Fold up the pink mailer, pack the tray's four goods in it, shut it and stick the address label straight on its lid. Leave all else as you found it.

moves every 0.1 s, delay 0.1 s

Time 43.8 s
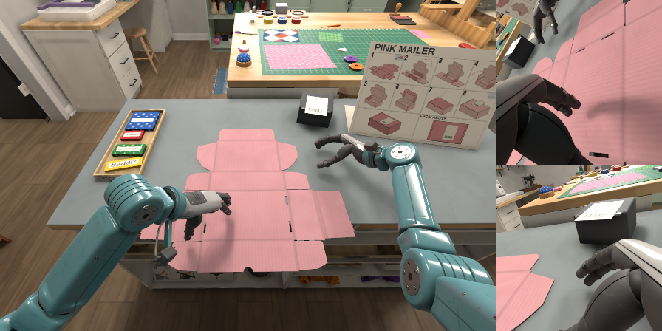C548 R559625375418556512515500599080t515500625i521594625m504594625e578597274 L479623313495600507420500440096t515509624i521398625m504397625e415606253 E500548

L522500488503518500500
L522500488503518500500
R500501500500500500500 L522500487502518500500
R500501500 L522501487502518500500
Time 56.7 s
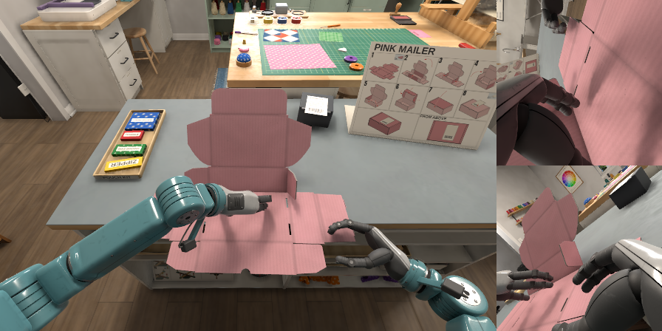C548 R552622297400506503503500600054t515513624i521581625m504581625e584607203 L498624327500585552400502497096t516510624i521396625m504396625e415599268 E500548

R503520461501500511500e493493482 L506499502482502500500
R500532476500500507500e498499498 L506499502482502500500
R495539489e496506511 L506499502481502500500
R487536498500499501500e494509515 L506500502481502501500
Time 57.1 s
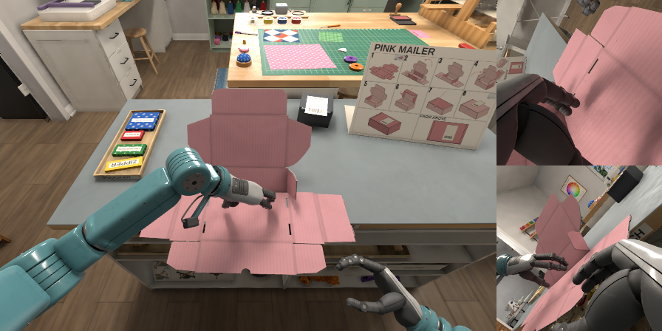C548 R553629280401491504504500600054t515513624i521581625m504581625e579604195 L501624327501596527400501499096t516510624i521396625m504396625e420594277 E500548

R473523501e498505508 L506501502482502501500
R461510501e499500499 L506503501484502500500
R455502501e499498495 L504510501488501500500
R453500501e496499496 L501517500493500500500
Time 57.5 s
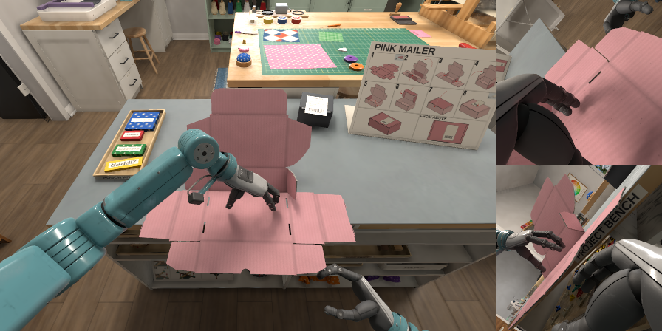C548 R543640280401489503503499600054t515513624i521581625m504581625e578606198 L504625327501600501400501502096t516510624i521396625m504396625e427590283 E500548

R453499501e495500497 L498518499497500500500
R454499500e491502499 L497514498
R455499501e490503501 L497512498
R459499502e488503502 Lm501500501
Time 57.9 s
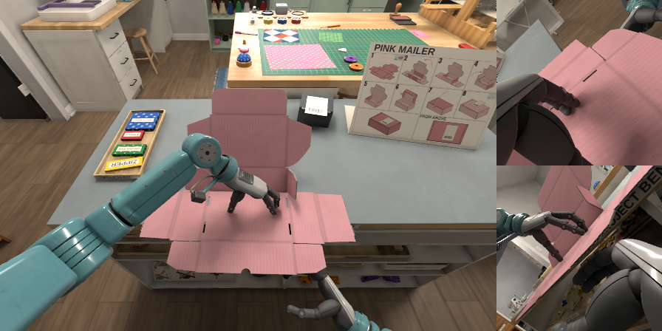C548 R523640281401490503503500600054t515513624i521581625m504581625e575607198 L504629327503600495400503503096t515510624i521396625m504396624e429591284 E500548

R475499501e492502501
hold
R500500501 Lm501500502
hold
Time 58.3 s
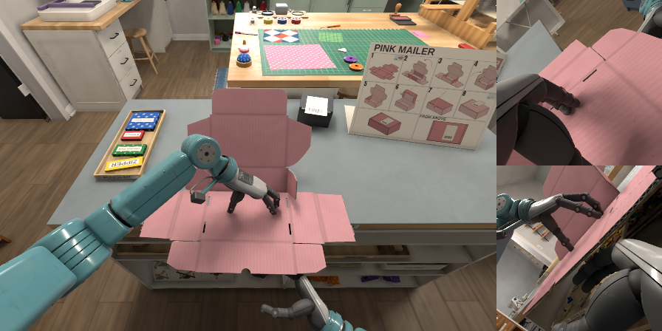C548 R511639281401490503503500600054t515513624i521581625m504581625e572608198 L504629327503600495400503502096t515511623i521396625m504396624e429591283 E500548

hold
hold
hold
R501501501 Lm501499501
hold
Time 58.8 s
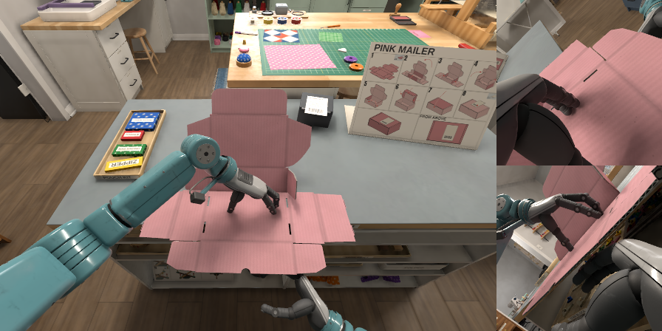C548 R511639281401490503503500600054t515513624i521581625m504581625e572608198 L504629327503600495400503502096t515511623i521396625m504396625e429591283 E500548

hold
R500498501
R499491499500500498500 Lt499499500
R497483496499500496500 Lm501499502
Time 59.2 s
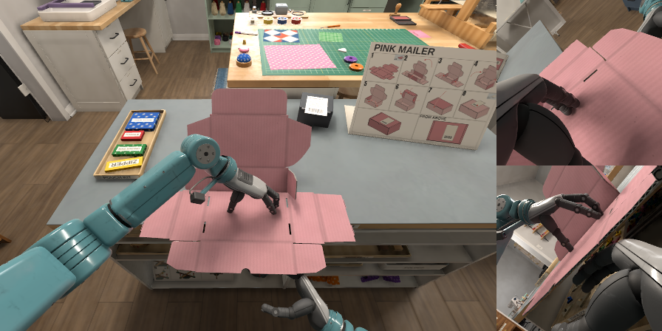C548 R512638281401490503503500600054t515513624i521581625m504581625e572608198 L504629327503600495400503502096t515511624i521396625m504396625e429591283 E500548

R498478498499501493500
R499476502500500491500
R499475506501500490500i500499500
R499475509501500489500 Lt499499500
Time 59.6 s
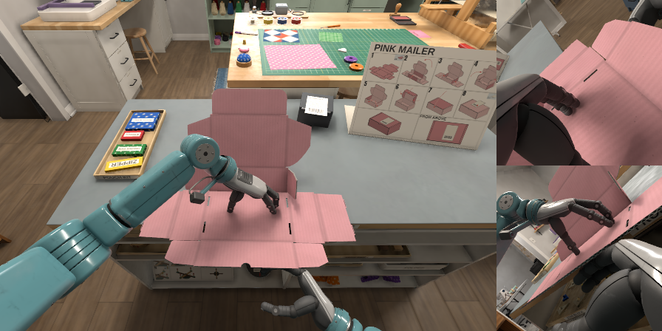C548 R511630281400501503503501600054t515513624i520582625m504581625e578604193 L504629327504600495400504502096t515511623i521396625m504396626e429591283 E500548

R500476512500500489500i501499500
R500478514500500491500i502500500e549491532 Lm501498500
R500483514501500493500 Lt499499499
R498485513502499495500e548487553 Lt499498499
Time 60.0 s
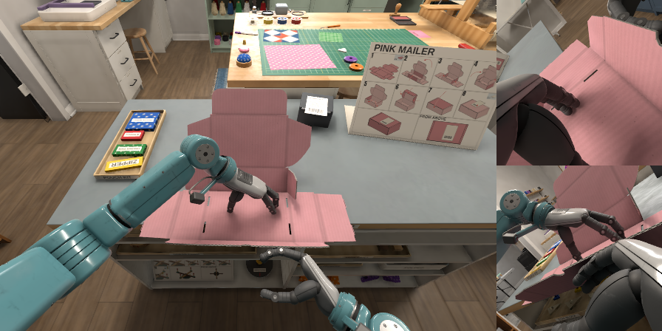C548 R511621285401515503503501600053t515512624i521580625m503580625e595600201 L504629327504600495400504502096t515511623i521396625m504396626e429592283 E500548

R496485512502499496500e551479571 Lt500496500
R502492515501500494500e545471576 Lt500495501m501499501
R507499520499501491500m501503500
R506501524500500491500 Lm500500501
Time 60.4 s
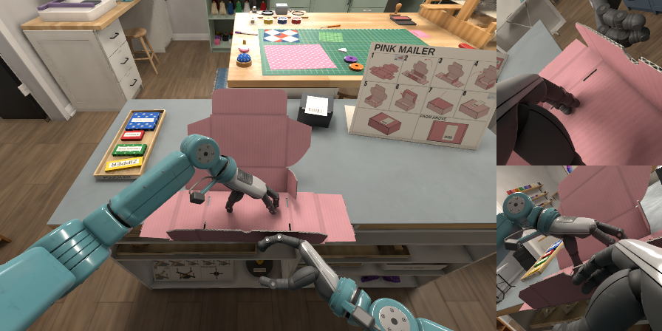C548 R510617290403522503503500600052t515512624i522580625m504579625e615592227 L504629327503600495400503502096t515510622i521396625m504395625e429592283 E500548

R503504525500500492500
R502508525m501504500
R502511525 Lm501501501
R501511520500499499500m500504501
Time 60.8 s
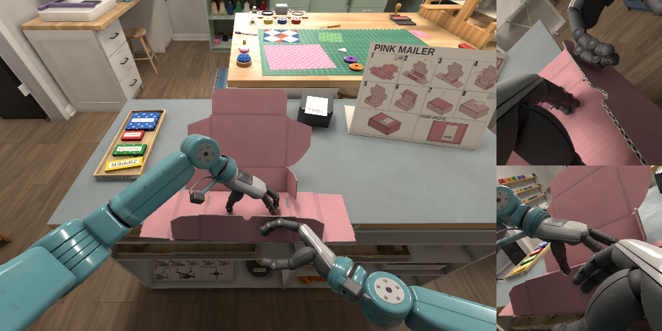C548 R511618299405530504504500600053t515512624i522580625m505580625e619587242 L504629327503600495400503502096t515510622i521396625m504394625e429591283 E500548

R500507512
R500504505
Rm499503500
R501501498 Lt501495501m501502501
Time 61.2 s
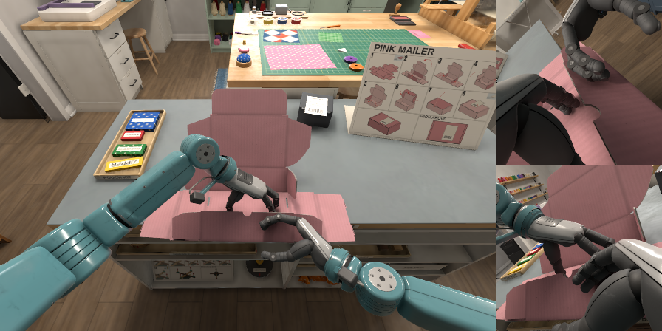C548 R512620302405531503504500600053t515512624i522580625m505581626e617588244 L504629327503600496400503502096t515510622i521396625m504395625e429591283 E500548

R503497487 Lm501502502
R508496479500500502500m498502499
R515500477500500505500
R515502481500499506500 Lt500496501
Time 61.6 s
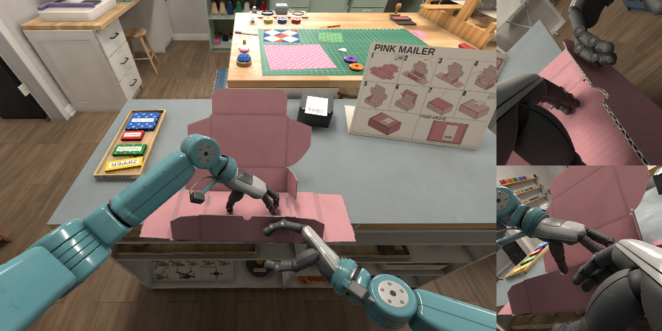C548 R514618296404529504504499600054t515512624i522580625m504583625e619586239 L504629327503600496400503502096t515510622i521396625m504395625e429591283 E500548

R513506488m499500500 Lm500503501
R513509494499500502500
R515510495499501502500m500499500e458523435
R515508493499501502500e466513452
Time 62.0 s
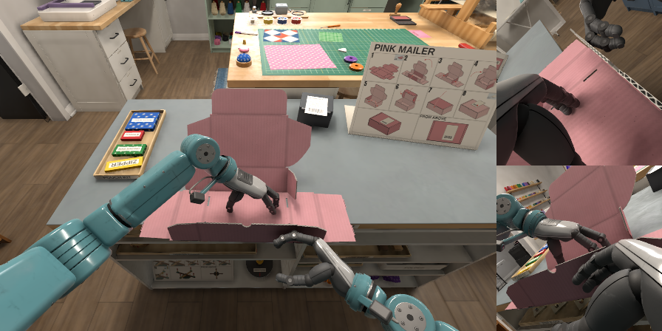C548 R519620290403524503503500600054t515512624i522580625m503582625e613593215 L504629327503600495400503502096t515510622i521396625m504395625e429591283 E500548

R518507493500500503500m501500500e474506466
R523509490500500505500e477502470
R527510489500500506500m501500500e481499475
R528510490500500506500e486499482 Lm501503502
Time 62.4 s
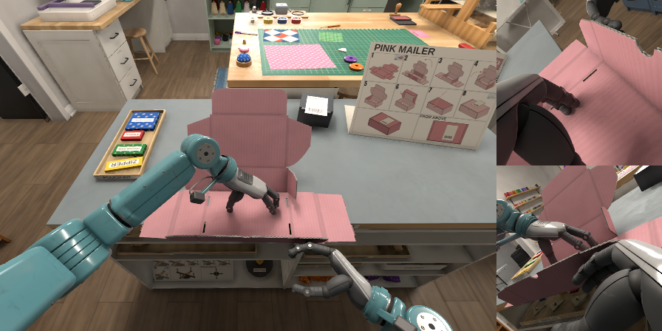C548 R528623286402519503503500600054t515512624i522580625m504582625e600596198 L504629327503600495400503502096t515510622i521396625m504395625e429591283 E500548

R525506497500500500500m500499500e502495493
R519499505500500492500
R514493513500500487500
R511492518499500486500
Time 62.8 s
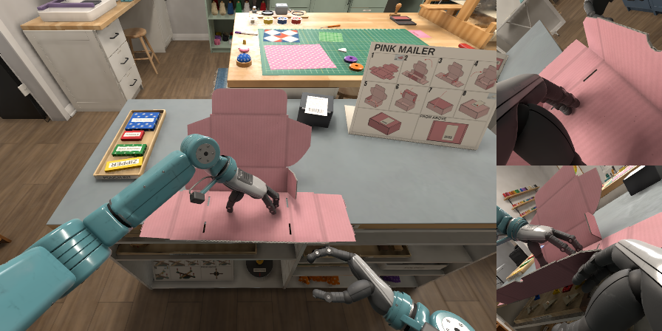C548 R538625286403523503503500600054t515512624i522580625m504581625e600594194 L504629327503600496400503502096t515510622i521396625m504395625e429591283 E500548

R507494524499500490500
R503497530500500496500
R497500532
R492500531i499501500
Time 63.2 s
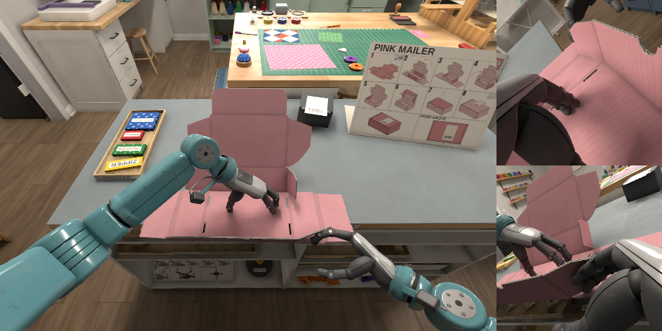C548 R540623296406534503503500600053t515512624i522580625m504580625e613589206 L504629327503600496400503502096t515510622i521396625m504395625e429591283 E500548

R485500527
R479500521i499503500
R474501513e504501529
R471501505i500504500e500503523
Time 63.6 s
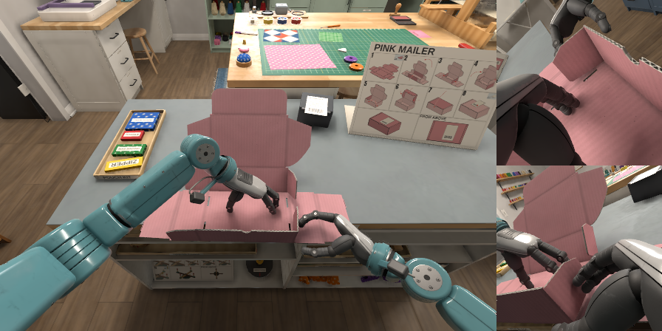C548 R533623306406534503503500600053t515512624i520580625m504581625e614593219 L504629327503600496400503502096t515510622i521396625m504395625e429591283 E500548

R478500501i501503501e496505512
R490500501e496504503
Re498501500
Ri500499500
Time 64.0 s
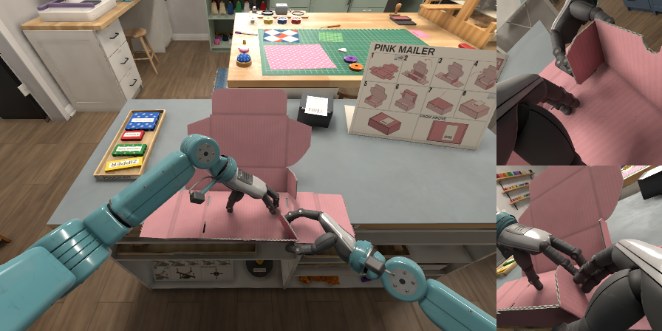C548 R525623307406534503503500600055t515512624i521583626m504581625e613594225 L504629327503600496400503502096t515510622i521396625m504395625e429591283 E500548

Ri500498500
hold
Lm501504501
Ri500498499
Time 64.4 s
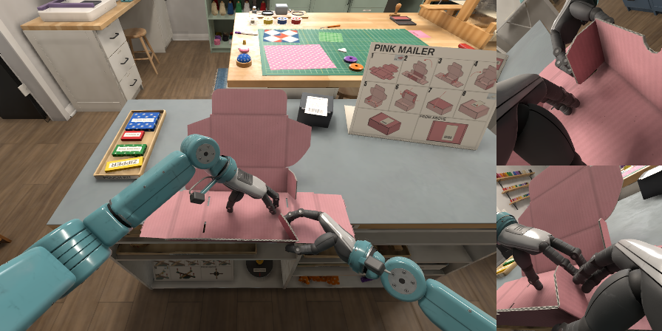C548 R526623307406534503503500600054t515512624i521582626m504581625e613594225 L504629327503600495400503502096t515510622i521396625m504395625e429591283 E500548

hold
hold
Ri500499500
hold
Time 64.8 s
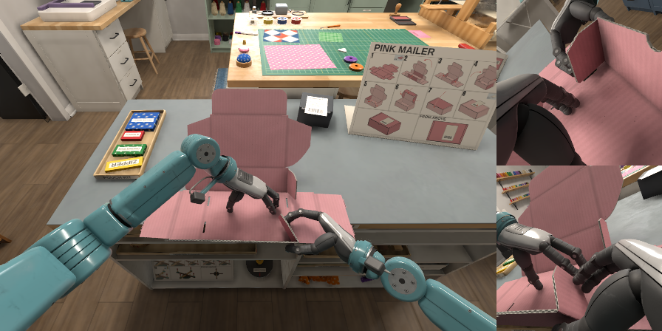C548 R526623307406534503503500600053t515512624i521581625m504581625e613594225 L504629327503600495400503502096t515510622i521396625m504395625e429591283 E500548

Rt500502500i500498500m500499500
R499501502t500507500i500493500m500493500
R498501504t500512500i500488500m500488500
R497501503t500501500i500499500m500500501
R495500502t500505499i499500500m500503500
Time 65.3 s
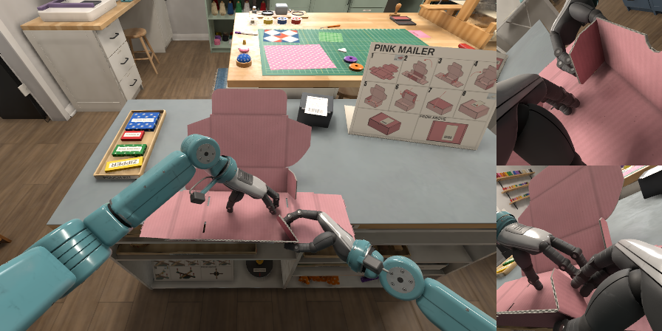C548 R525623308406534503503500600040t515518625i521573625m504572625e612595225 L504629327503600496400503502096t515510622i521396625m504395625e429591283 E500548

R494500501t501510498i500498499m500502499
R494500500t501509499
R495500500t501511499i500492499m500495499
R495500500t501509499i500492499m500495500
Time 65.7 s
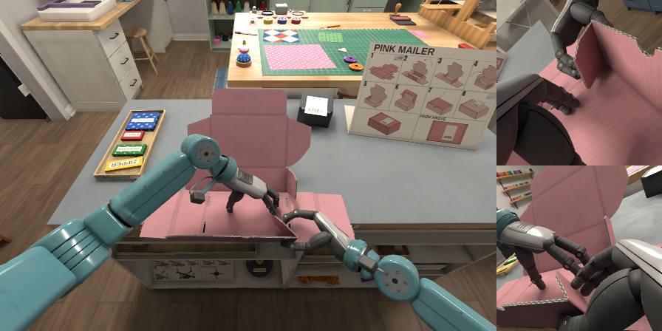C548 R523623307406534503503500600036t515523624i521572625m504575625e610597225 L504629327503600496400503502096t515510622i521396625m504395625e429591283 E500548

R496500500t501510498i500492499m500495500
R496500500t502511498i500492499m500495500
Rt502511498i500493499m500495499 Lm500504502
Ri500494499m500496499
